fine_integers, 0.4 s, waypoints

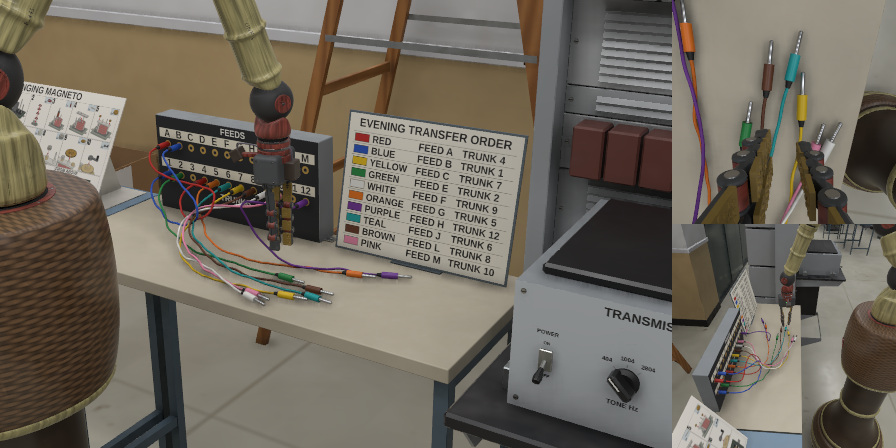R 539 -126 119, 1 -1 -100, -93 -36 0, 22. Base. Camera -638 -1324 803, 70 62 -36, 66 -75 -1
53941,-12637,11856,25837,-17747,208,2213,0,0,0

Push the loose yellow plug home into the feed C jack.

52918,-16575,10703,25266,-18345,207,2213,1,-1,-2
